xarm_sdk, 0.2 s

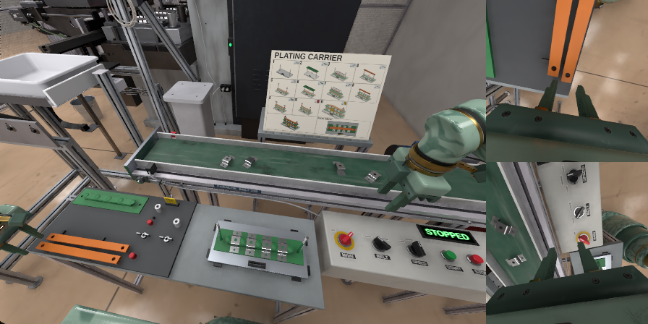R 444 -303 994, 0 0 -100, -100 0 0, 41. L 233 647 846, 0 -1 -100, -100 -1 0, 36. Base. Head 9 46. Camera 146 13 1375, 69 11 -72, 16 -99 0
right.set_servo_cartesian([444.2, -302.8, 994.2, 180.0, 0.2, -89.8])
right.set_gripper_position(316)
left.set_servo_cartesian([233.0, 647.4, 845.6, -180.0, -0.4, -89.5])
left.set_gripper_position(277)
base.move(0.0, 0.0, 0.0)
head.move(9.3, 45.9)

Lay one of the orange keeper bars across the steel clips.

right.set_servo_cartesian([444.2, -302.9, 993.9, 179.9, 0.2, -89.8])
left.set_servo_cartesian([231.9, 648.5, 832.2, -180.0, -0.2, -89.5])
base.move(0.2, -0.2, 0.0)
